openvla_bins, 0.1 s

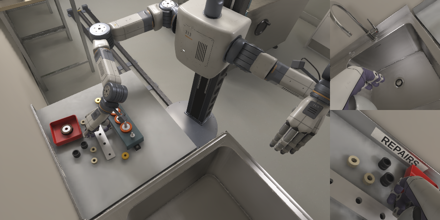R -276 101 912, -5 58 81, -86 39 -33, 23, tips 17 20 106, 17 74 107, 6 44 73, -10 40 65, -21 39 59. L 365 70 665, -5 58 81, 67 -58 46, 96, tips 15 12 123, 21 -106 124, 4 -106 125, -13 -107 122, -28 -104 102. Base. Camera 1673, 5 -58 -81

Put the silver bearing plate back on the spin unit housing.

128 129 130 128 128 128 70 128 128 128 128 128 128 128 128 128 128 128 128 128 128 128 128 128 128 128 128 128 255 128 128 128 128 128 128 128 128 128 128 128 128 128 128 128 128 128 128
